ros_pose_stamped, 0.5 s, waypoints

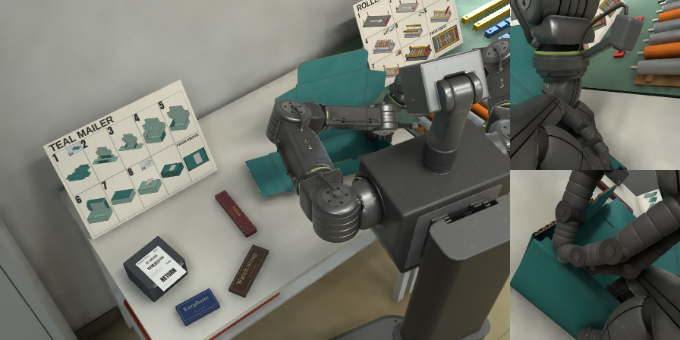R 499 -177 32, 0 0 -100, 4 100 0, 4, tips 13 31 103, 16 47 104, 4 48 102, -11 48 101, -23 48 91. L 435 -174 89, -10 -13 -99, -91 42 4, 0, tips 16 -36 101, 17 -44 103, 4 -46 103, -11 -51 102, -24 -53 92. Base. Camera -549 598 1391, 61 -22 -76, -39 -92 -5
right_pose: {position: {x: 0.4993, y: -0.1766, z: 0.0317}, orientation: {x: 0.022, y: 1.000, z: 0.000, w: 0.000}}
right_gripper: {position: 0.0036}
right_thumb: {thumb_x: 0.0129, thumb_y: 0.0312, thumb_z: 0.1029}
right_index: {index_x: 0.0160, index_y: 0.0472, index_z: 0.1041}
right_middle: {middle_x: 0.0042, middle_y: 0.0476, middle_z: 0.1020}
right_ring: {ring_x: -0.0107, ring_y: 0.0481, ring_z: 0.1011}
right_little: {little_x: -0.0230, little_y: 0.0475, little_z: 0.0910}
left_pose: {position: {x: 0.4348, y: -0.1743, z: 0.0888}, orientation: {x: 0.538, y: -0.838, z: 0.029, w: 0.080}}
left_gripper: {position: 0.0000}
left_thumb: {thumb_x: 0.0159, thumb_y: -0.0356, thumb_z: 0.1015}
left_index: {index_x: 0.0173, index_y: -0.0436, index_z: 0.1030}
left_middle: {middle_x: 0.0036, middle_y: -0.0465, middle_z: 0.1029}
left_ring: {ring_x: -0.0105, ring_y: -0.0509, ring_z: 0.1021}
left_little: {little_x: -0.0236, little_y: -0.0526, little_z: 0.0920}
base: {forward: 0.0000, left: 0.0000, turn_left: 0.000}

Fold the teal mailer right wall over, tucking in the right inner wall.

right_pose: {position: {x: 0.4990, y: -0.1760, z: 0.0281}, orientation: {x: 0.022, y: 1.000, z: -0.002, w: -0.002}}
right_gripper: {position: 0.0080}
right_thumb: {thumb_x: 0.0134, thumb_y: 0.0290, thumb_z: 0.1031}
right_index: {index_x: 0.0185, index_y: 0.0502, index_z: 0.1046}
right_middle: {middle_x: 0.0060, middle_y: 0.0506, middle_z: 0.1024}
right_ring: {ring_x: -0.0105, ring_y: 0.0510, ring_z: 0.1014}
right_little: {little_x: -0.0233, little_y: 0.0501, little_z: 0.0912}
left_pose: {position: {x: 0.4375, y: -0.1739, z: 0.0762}, orientation: {x: 0.540, y: -0.837, z: 0.027, w: 0.077}}
left_thumb: {thumb_x: 0.0138, thumb_y: -0.0364, thumb_z: 0.1019}
left_index: {index_x: 0.0174, index_y: -0.0458, index_z: 0.1040}
left_middle: {middle_x: 0.0036, middle_y: -0.0480, middle_z: 0.1041}
left_little: {little_x: -0.0235, little_y: -0.0526, little_z: 0.0920}
base: {forward: -0.0001, left: 0.0001, turn_left: 0.000}
